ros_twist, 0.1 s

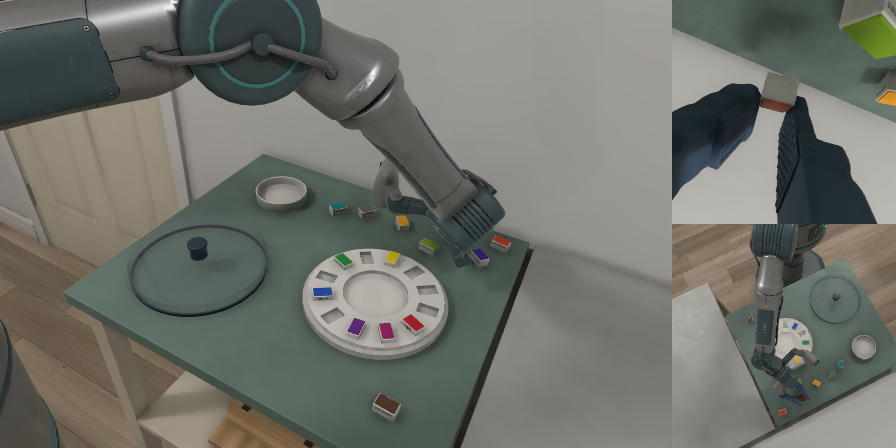R 594 -590 832, 83 -3 -55, 3 100 0, 18. Base. Camera -150 -476 1336, 79 9 -60, 14 -99 4

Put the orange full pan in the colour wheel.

twist: {linear: {x: -0.097, y: 0.018, z: 0.029}, angular: {x: 0.03, y: 0.02, z: -0.73}}
gripper: {position: 0.012}
cmd_vel: {linear: {x: 0.000, y: 0.000}, angular: {z: 0.00}}
